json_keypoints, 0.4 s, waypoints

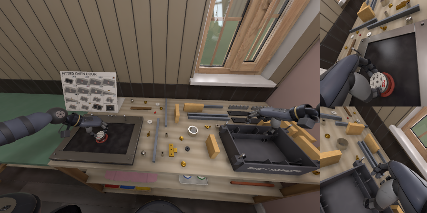R 508 -401 185, 0 0 -100, 82 57 0, 63, tips 15 8 124, 23 86 126, 6 86 125, -10 40 66, -21 39 60. L 436 407 67, 0 0 -100, -65 76 0, 33, tips 14 -20 124, 24 -68 126, 6 -67 125, -10 -43 56, -22 -42 51. Base. Head 8 42. Camera 133 12 599, 73 11 -67, 14 -99 0
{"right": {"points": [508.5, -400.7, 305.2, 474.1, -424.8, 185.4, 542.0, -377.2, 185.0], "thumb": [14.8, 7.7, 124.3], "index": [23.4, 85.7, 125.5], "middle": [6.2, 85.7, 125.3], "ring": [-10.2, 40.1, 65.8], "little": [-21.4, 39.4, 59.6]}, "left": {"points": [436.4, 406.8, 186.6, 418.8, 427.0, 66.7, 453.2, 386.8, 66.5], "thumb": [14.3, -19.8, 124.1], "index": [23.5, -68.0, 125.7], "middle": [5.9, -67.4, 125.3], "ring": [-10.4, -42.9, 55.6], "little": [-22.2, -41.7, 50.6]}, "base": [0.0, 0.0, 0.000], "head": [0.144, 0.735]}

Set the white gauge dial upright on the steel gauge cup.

{"right": {"points": [508.5, -400.8, 305.1, 473.9, -425.0, 185.3, 542.1, -377.2, 184.9], "thumb": [14.8, 7.3, 124.3], "middle": [6.1, 85.9, 125.3], "ring": [-10.2, 40.0, 65.8], "little": [-21.1, 39.5, 59.6]}, "left": {"points": [436.5, 406.9, 183.9, 423.9, 421.6, 63.9, 448.5, 392.7, 63.8], "thumb": [15.2, -37.7, 120.2], "index": [22.5, -59.8, 123.8], "middle": [5.9, -60.9, 123.4], "ring": [-10.7, -42.4, 56.1], "little": [-21.8, -41.6, 50.6]}}
